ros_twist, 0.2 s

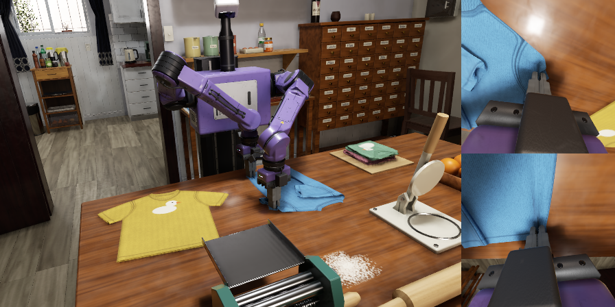R 333 -28 15, 0 0 -100, 20 -98 0, 5. L 575 -53 15, 0 0 -100, 20 -98 0, 4. Base. Camera 1381 -471 531, -88 31 -35, 35 94 -5

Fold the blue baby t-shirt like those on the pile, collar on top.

right_twist: {linear: {x: 0.000, y: 0.000, z: 0.000}, angular: {x: 0.00, y: 0.00, z: 0.00}}
right_gripper: {position: 0.007}
left_twist: {linear: {x: 0.000, y: 0.000, z: 0.000}, angular: {x: 0.00, y: 0.00, z: 0.00}}
left_gripper: {position: 0.005}
cmd_vel: {linear: {x: 0.000, y: 0.000}, angular: {z: 0.00}}
